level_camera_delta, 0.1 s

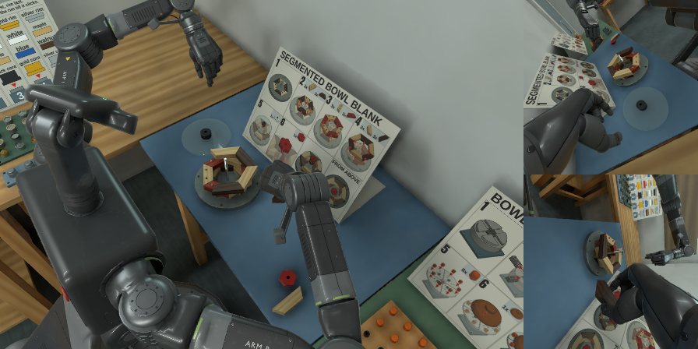R 49 792 565, 33 84 44, -84 5 54, 11, tips 15 29 124, 15 65 125, 7 45 63, -10 42 56, -22 42 51. L -174 767 957, -1 100 1, -59 -1 81, 22, tips 15 -21 124, 15 -73 125, 7 -44 74, -10 -40 66, -21 -39 59. Base. Camera 931, -1 79 61, 100 1 0

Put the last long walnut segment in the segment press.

R461497526501498500489t501515496i502486496m500500500r500500500l501499500 L500500500500500500499t500499500i500501500m499500500r500500500l500500499
